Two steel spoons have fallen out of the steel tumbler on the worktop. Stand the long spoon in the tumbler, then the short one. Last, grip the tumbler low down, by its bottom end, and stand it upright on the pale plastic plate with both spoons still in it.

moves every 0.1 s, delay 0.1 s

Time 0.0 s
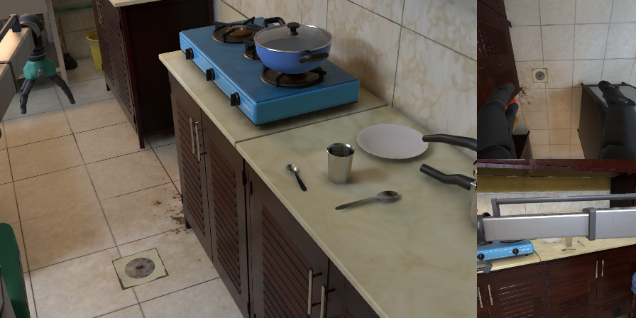C532 R341698659500600500408500461126t518426647i518574647m482574647r482426647e343637634

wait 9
R501500499t500501500i500499500m500499500r500501500
R508500496500502500500t500509500i500491500m500491500r500509500
R517500491500504500500t500512500i500488500m500488500r500512500
R531500483500507500500t500511500i500489500m500489500r500511500
R544500477500510500500t500507499i500490499m500490499r500510499
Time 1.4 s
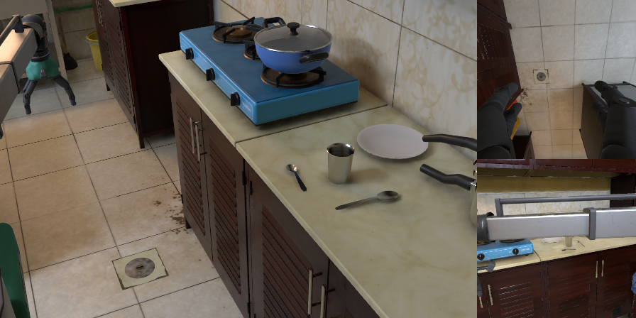C532 R344698657500600500407500464115t518435647i518565647m482565647r482435647e347637632

R552500473500511500500t500506500i500489500m500489500r500511500
R554500471500512500500t500505500i500489500m500489500r500511500
R555500471500512500500t500506500i500488500m500488500r500512500
R556500471500512500500t500507500i500489496m500489496r500511496
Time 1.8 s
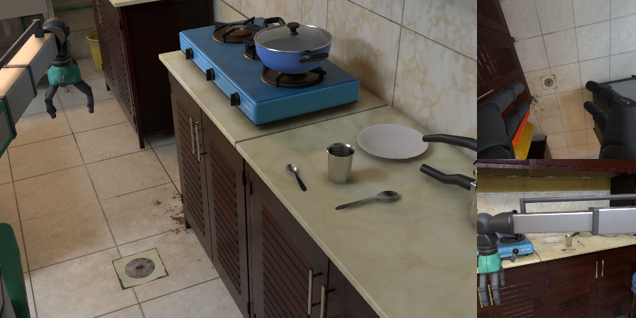C532 R366698645500600500402500480093t518444647i518552647m482552647r482448647e366637620

R557500471500513499500t500508500i500489491m500489491r500511491
R556500470499513499500t500509500i500487485m500487485r500513485
R555500470499512500500t500509496i500489488m500489488r500511488
R556500471500512500500t500509492i500490493m500490493r500510493
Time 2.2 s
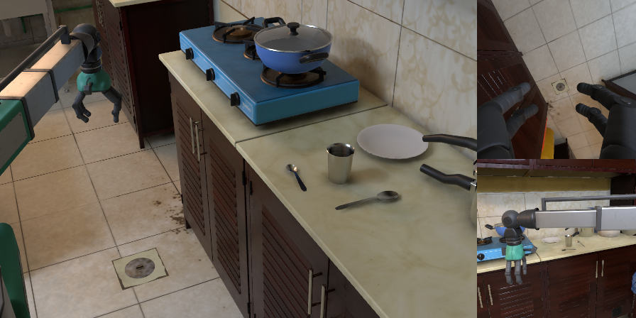C532 R390698631500600500400500499067t518453647i518536638m482536638r482464638e387637606

R556500471500512499500t500509489i500491498m500491498r500509498
R555500471500512499500t500511488i500496499m500496499r500505499
R555500471500513500500t500510491i500496499m500496499r500504499
R556500471500513500500t500508496
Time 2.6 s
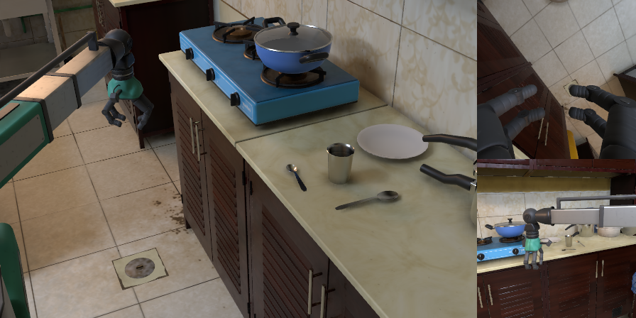C532 R415698617500600500402500518043t518466635i518525631m482525631r482475631e408637593

R556500471499512499500t500506499r500501500
R556500471499512499500t500495503i500497499m500497499r500503499
R556500471500512499500t500503500i500500501m500500501r500500501
R556500471500512500500i500500501m500500501r500499500
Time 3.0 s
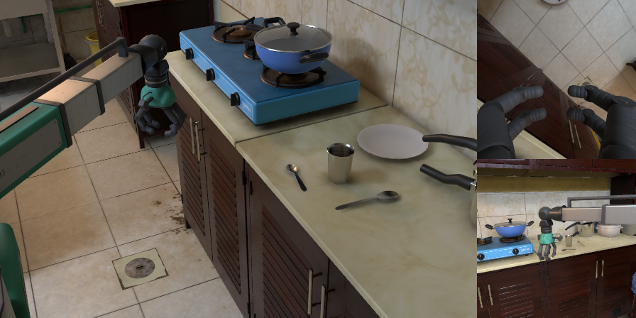C532 R443698601500600500408500539035t518472632i518522630m482522630r482478630e435637577

R555500471500512500500t500505498r500499500
R555500471500512499500
R556500471499513499500
R556500471499513500500
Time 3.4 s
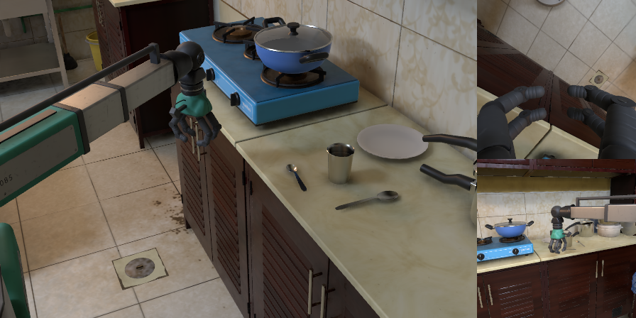C532 R467698587500600501417499556030t518477631i518523631m482523631r482477630e456637565

R556500471500512500500
R555500471500512499500
R555500471499512499500
R556500471499512499500
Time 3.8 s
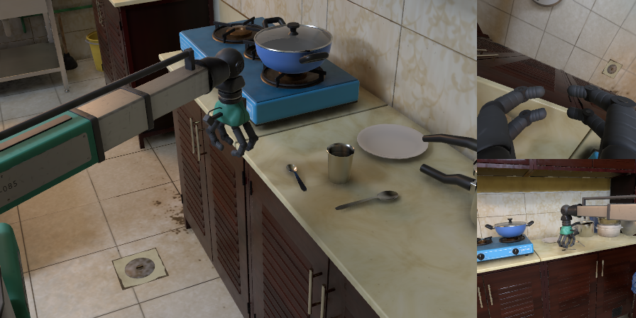C532 R492698574499600500429499571030t518477631i518523631m482523631r482477630e478637554

R556500471500513499500
R556500471500513500500
R556500471500512500500
R556500471500512499500
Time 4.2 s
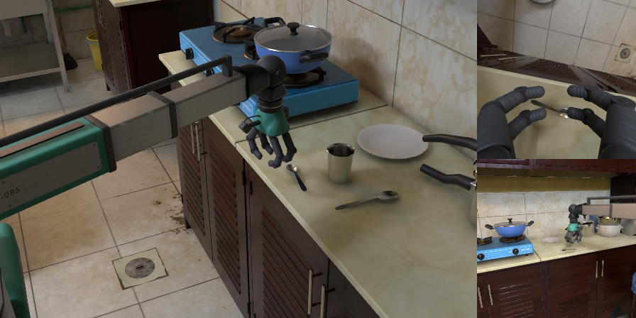C532 R517698560499600500444499583030t518477631i518523631m482523631r482477630e501637542

R555500471500512499500
R555500471499512500500
R553500472499512500500
R548500475500511499500
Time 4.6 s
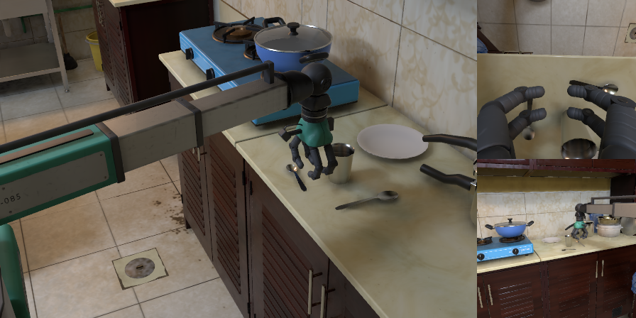C532 R538698547499600500459500591030t518477631i518523631m482523631r482477630e518637534

R535500481500508499500
R522500488500505500500
R510500495
hold
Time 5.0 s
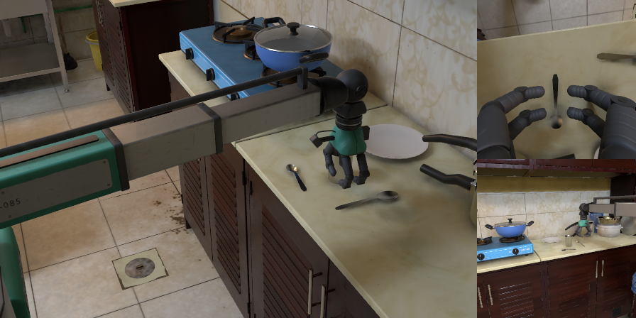C532 R555698538499600501471499596030t518477631i518523631m482523631r482477630e533637526

hold
hold
hold
hold
R500502500
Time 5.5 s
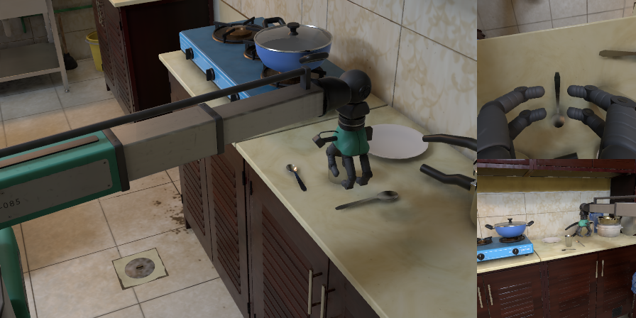C532 R555698538500600500471500596030t518477631i518523631m482523631r482477630e533637526

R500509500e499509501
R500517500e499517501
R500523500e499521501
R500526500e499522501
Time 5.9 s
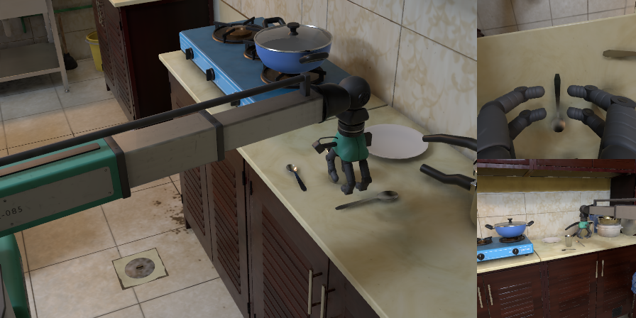C532 R555703538500600500471500596030t518477631i518523631m482523631r482477630e533640526

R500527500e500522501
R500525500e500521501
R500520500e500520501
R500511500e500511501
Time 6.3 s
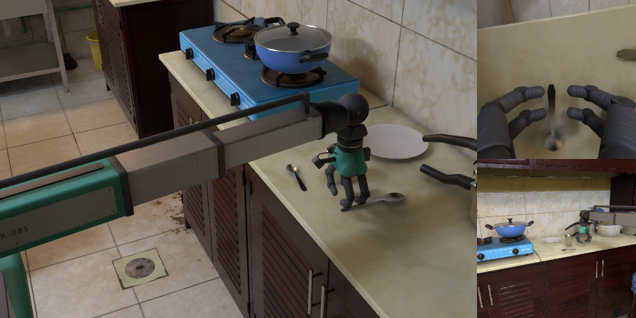C532 R555714538500600500471500596030t518477631i518523631m482523631r482477630e533653526

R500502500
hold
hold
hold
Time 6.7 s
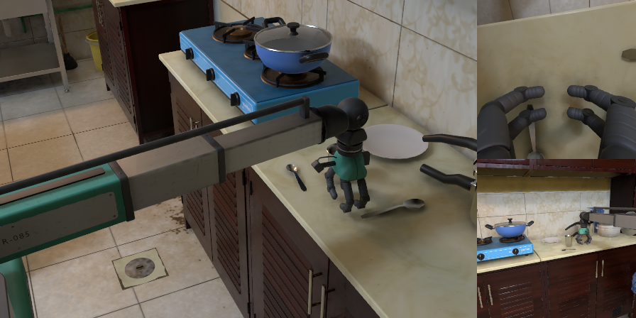C532 R555715538500600500471500596030t518477631i518523631m482523631r482477630e533653526

hold
R510500495
R521500489499500499500
R533500482
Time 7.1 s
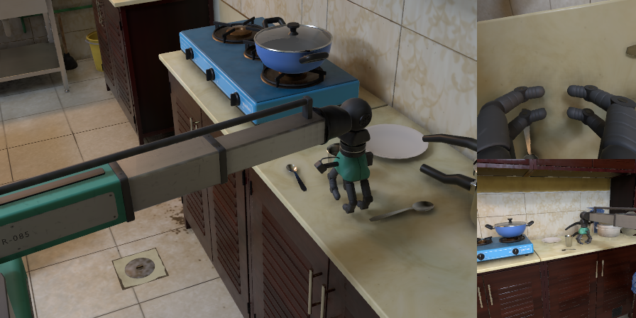C532 R558715536500600500471500596030t518477631i518523631m482523631r482477630e535653525

R539500479500500500500
R536500481
R525500487
R512499493
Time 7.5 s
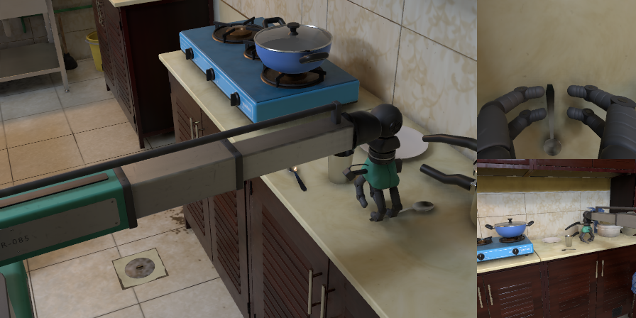C532 R573715528500600500471500596030t518477631i518523631m482523631r482477630e549653518

hold
R500500500
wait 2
R502500501
R504500502
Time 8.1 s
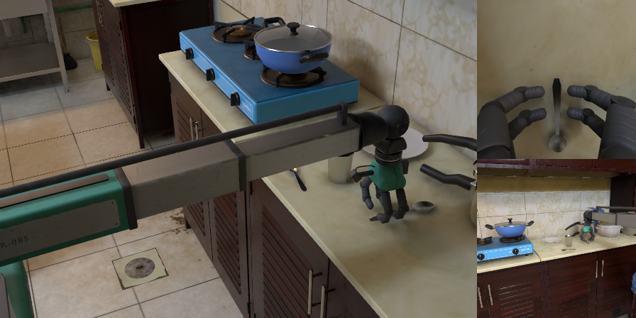C532 R575715526500600500471500596030t518477631i518523631m482523631r482477630e552653516

R505501502
R504500502
hold
hold
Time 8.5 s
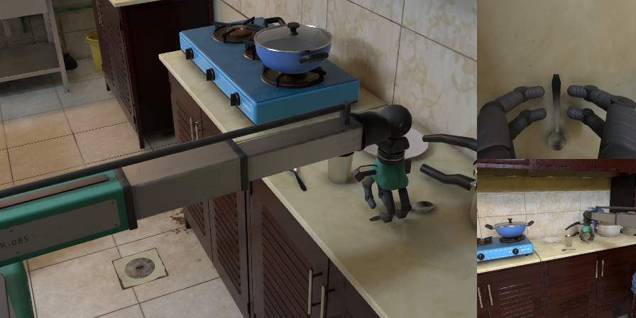C532 R577715527500600500471500596030t518477631i518523631m482523631r482477630e554653517

R500500500
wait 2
R500501500
hold
R500502500
R500502500
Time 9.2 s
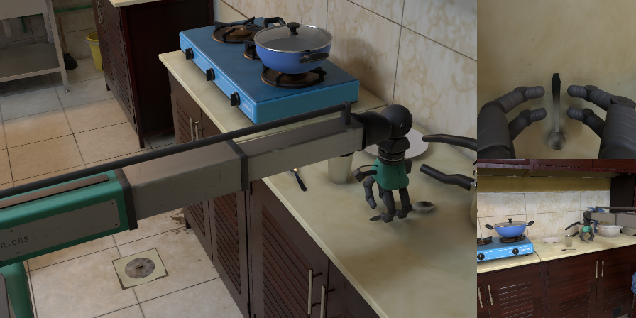C532 R577715527500600500471500596030t518477631i518523631m482523631r482477630e554653517

R500503500
R500503500
R500504500
R500505500
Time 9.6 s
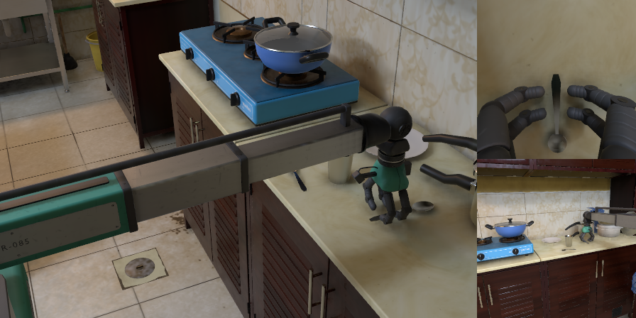C532 R577716527500600500471500596030t518477631i518523631m482523631r482477630e554655517

R500505500
R500504500
R500504500
R500505500
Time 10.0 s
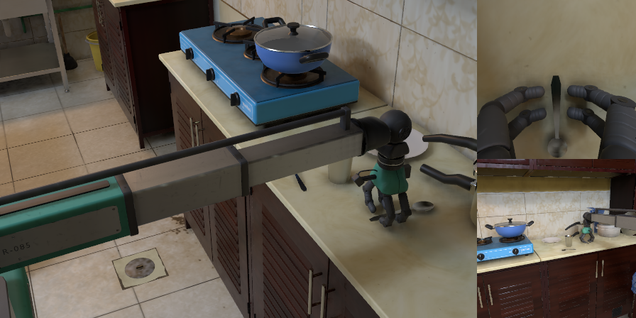C532 R577718527500600500471500596030t518477631i518523631m482523631r482477630e554657517

R500505500
R500505500
R500499500m500501500e500499500
Ri500501501m500501501r500500501
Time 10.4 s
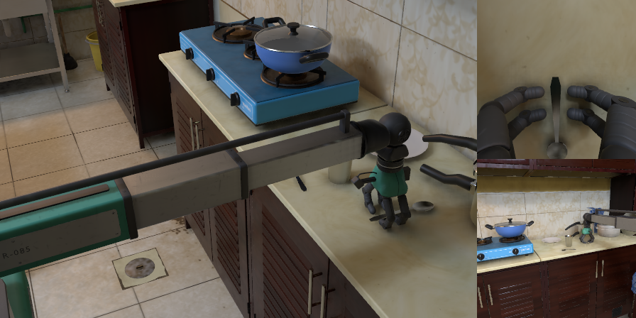C532 R577720527500600500471500596030t518477630i518523629m482523630r482477630e554659517

Ri500501501
hold
hold
Rt500505500i500495500m500495500r500505500
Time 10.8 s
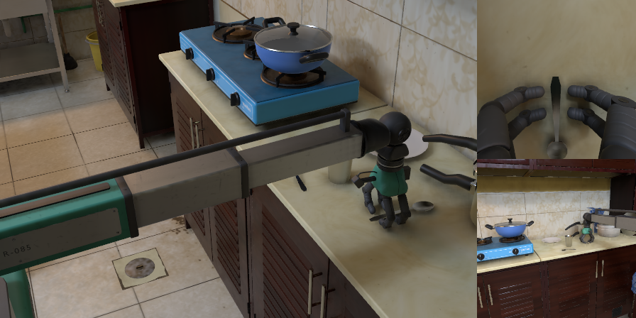C532 R577719527500600500471500596031t518477630i518523631m482523630r482477630e554658517

hold
Rt500504500i500495500m500495500r500505500
Rt500503500i500495500m500495500r500505500
Ri500495500m500495500r500505500
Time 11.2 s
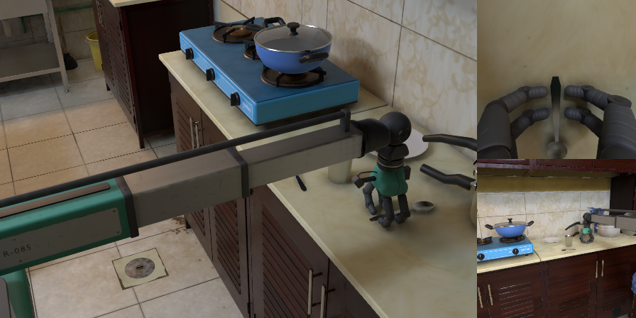C532 R577719527500600500471500596020t518482631i518518631m482518631r482482631e554658517

Rt500502500i500495500m500495500r500505500
Rt500503500i500495500m500495500r500505500
Rt500504500i500495500m500495500r500505500
Rt500504500i500495500m500495500r500505500
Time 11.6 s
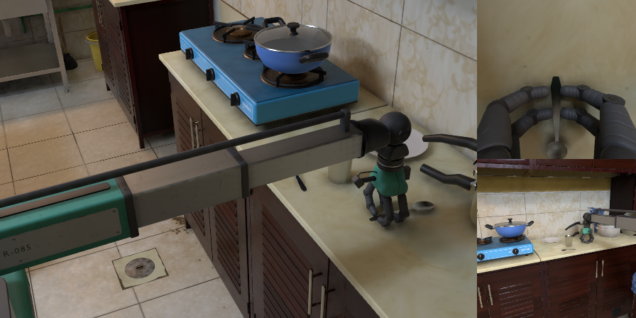C532 R577719527500600500471500596012t518485631i518513631m482513631r482487631e554658517

Rt500504500i500500499m500499500r500499500
Rt500500499i500497498m500498498r500503498
Rt500502498i500494497m500495497r500506497
Ri500493497m500494497r500507497
Ri500494498
Rr500505498
Rm500496498
hold
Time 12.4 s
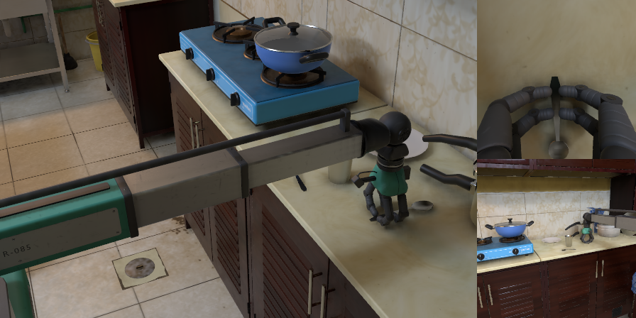C532 R576719527500600500471500596008t518487630i518511631m482510630r482489630e554658517

R500499500
R500493500e500493499
R500484500e500484499
R500476499t500503498i500494496m500495497r500506497e500479500
R500473500e500478500
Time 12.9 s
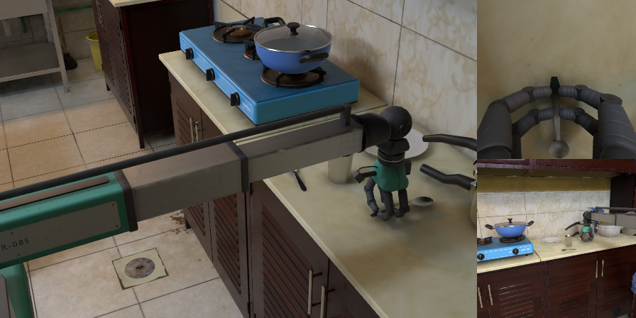C532 R576713527500600500471500596008t518486630i518511631m482510630r482489631e554652517

R500472500t500505497i500492495m500493496r500507496e500478500
R500472500e500479500
R500475500e500479500
R500481500e500481500
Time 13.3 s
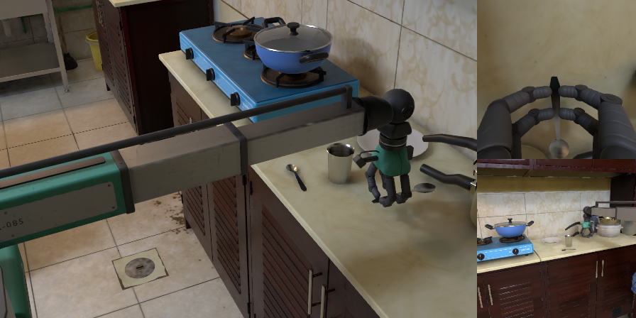C532 R576703527500600500471500596008t518486630i518511630m482510630r482489630e554642517

hold
hold
hold
hold
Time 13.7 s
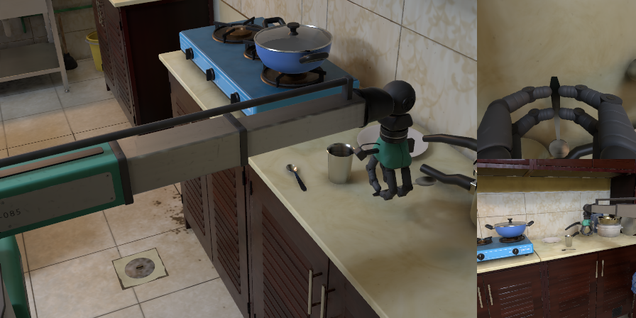C532 R576701527500600500471500596008t518486630i518511630m482510630r482489630e554639517

hold
R500500503502504498500
R499500507504510497500
R496499512506518495500
R496498517509525492500
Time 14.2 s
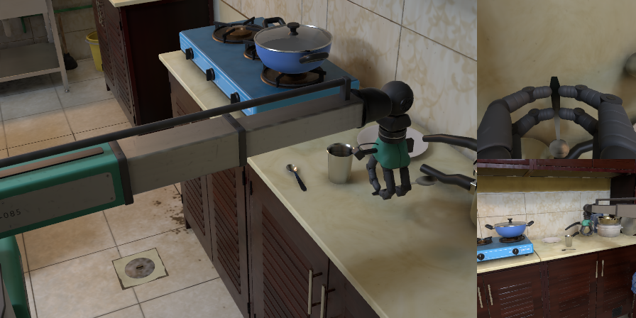C532 R576701530504600504482497598008t518486630i518511630m482510630r482489630e550639517

R495496518512528491500
R495494518514529492500
R495492517516529493500
R495490516517528493500
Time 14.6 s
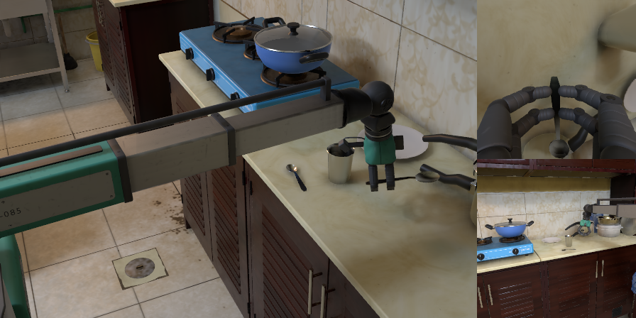C532 R575699538521596516523479595008t518486630i518511630m482510630r482489630e538639517

R495487516519528493500
R495485516520527494500
R494484515521526496500
R495482514523525497500
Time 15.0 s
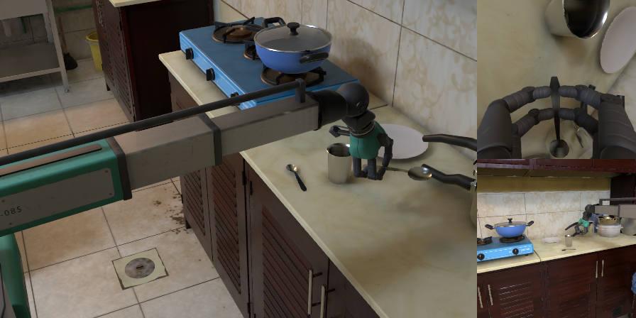C532 R574693546540587530555451568008t518486630i518511630m482510630r482489630e525639516

R495480514524524497500
R494478515524523498500
R494477515526522499500
R494476515527521500500
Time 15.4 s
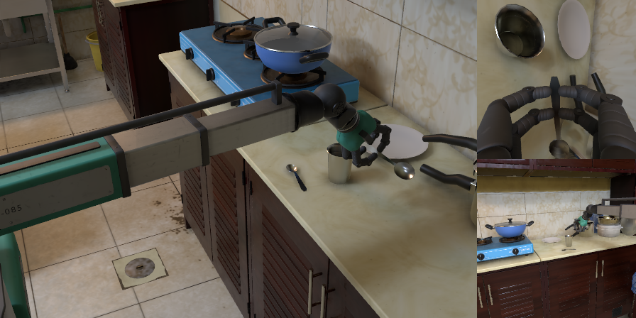C532 R572684552555573540569433528008t518486630i518511630m482510630r482489630e516639515

R494476516528520502500
R493476517529520503500
R492476517530519505500
R491477518531517506500
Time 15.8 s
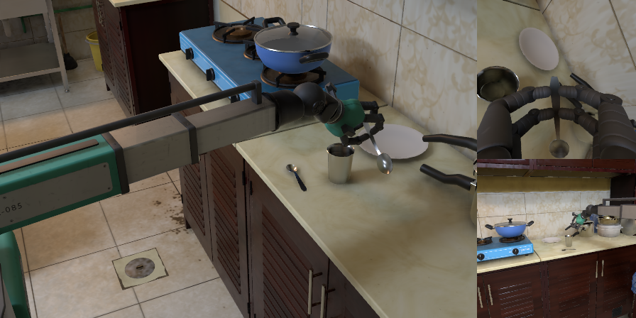C532 R570673559568555548571433476008t518486630i518511630m482510630r482489630e506639517

R491479520531516509500
R490482521532515511500
R490485521530513513500
R490489520527511513500
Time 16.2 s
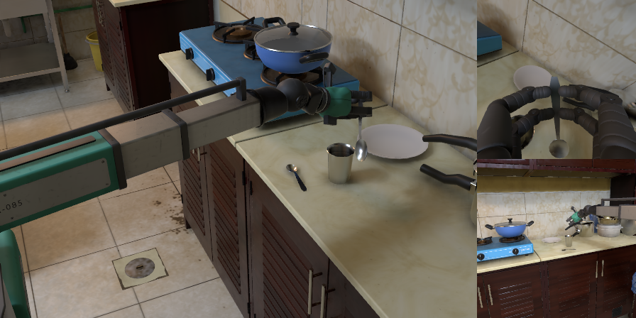C532 R566663569576539553564470430008t518486630i518511630m482510630r482489630e498639524

R492493516521508511500
R495497510513505508500
R498499505506502504500
hold
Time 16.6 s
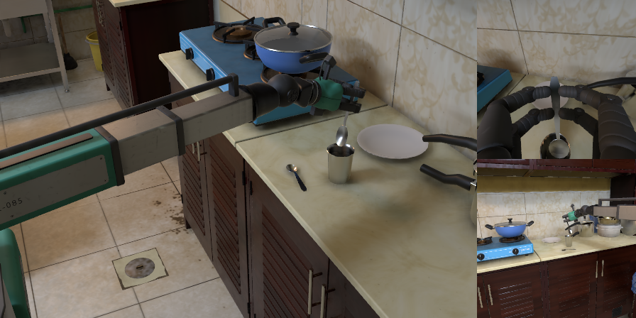C532 R563660575576534555559498419008t518486630i518511630m482510630r482489630e496639527

hold
hold
R500502499
R500507499e499508500
R500515500e499515500
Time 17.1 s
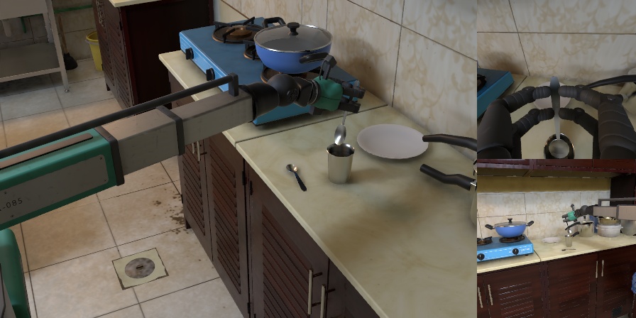C532 R563661576576534555558500419008t518486630i518511630m482510630r482489630e496641527

R500522501e500520501
R500527500e501522501
R500527500e500522501
R500525500e500521501
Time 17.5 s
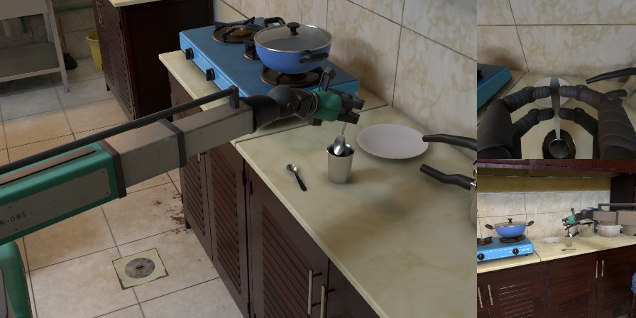C532 R563669576576535555558500419008t518486630i518511630m482510630r482489630e496648527

R499525500e500521500
R499524500e500521500
R500523500e500521500
R500519500e499521499
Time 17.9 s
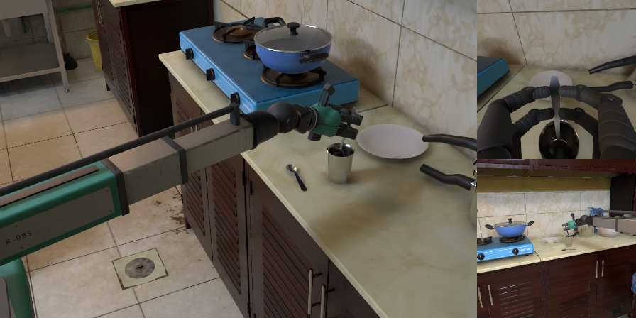C532 R563681576576536555559500419008t518486630i518511630m482510630r482489630e496660528

R500512500e499516499
hold
hold
Ri500493497m500495497
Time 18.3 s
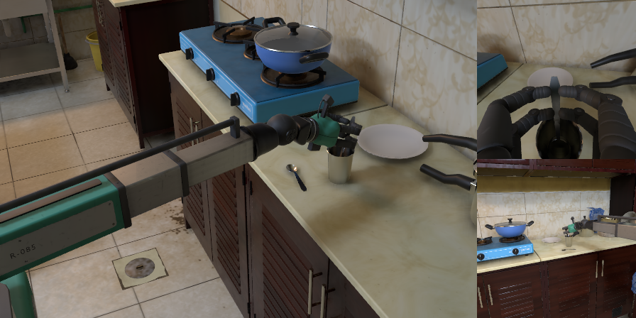C532 R563685576576534555558500419008t518486630i518511630m482510630r482489630e496664527

Rt500502499i500497499m500498499r500503499
Rt500499500i500501500m500501500r500499500
Rt500498500i500502500m500502500r500498500
Rt500496500i500504500m500503500r500496500
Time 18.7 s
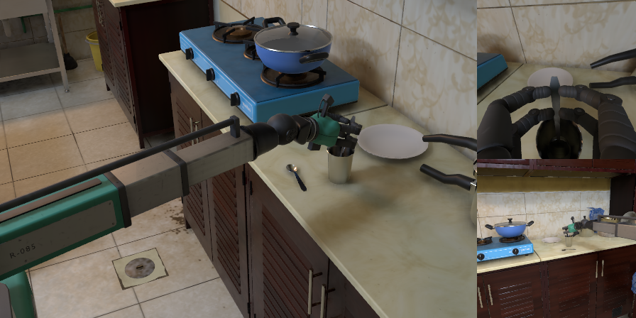C532 R563685576576534555558500419009t518486630i518511631m482511630r482489631e496664527

Rt500496500i500505500m500505500r500495500
Rt500498500i500505500m500505500
Rr500497500
hold
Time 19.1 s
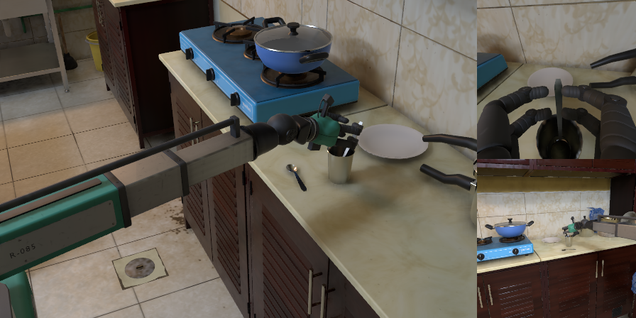C532 R563685576576534555558500419018t518482630i518516631m482516630r482484631e496664527

hold
hold
R500499500
R500493500e500493500
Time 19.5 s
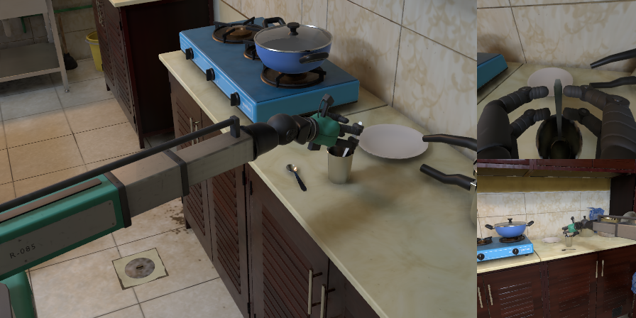C532 R563685576576534555558500419019t518482630i518517631m482517630r482483631e496664527

R500484500e500484500
R500477500e500479500
R500476500e500478500
R500480500e500479500
